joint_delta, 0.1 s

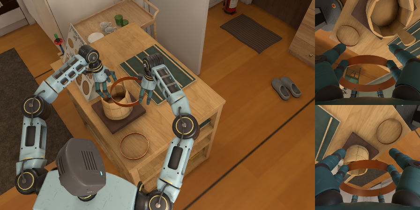R joints 112 18 -99 57 -63 91 42, 577 -81 329, 1 20 -98, -100 4 0, 80, tips 19 -48 131, 19 48 131, -19 49 131, -19 -49 131. L joints 110 20 -97 54 -65 94 34, 584 110 329, -1 -20 -98, 100 -4 0, 79, tips 18 47 131, 19 -48 131, -19 -48 131, -19 49 131. Torso joints 765. Base. Camera -152 -313 1328, 55 14 -82, 18 -98 -5

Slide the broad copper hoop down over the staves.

R500498501500502499501501t500500500i500501500m500488501r500513501 L500497501501502498505501t500501500i500500500m500510500r500491501 B501545462
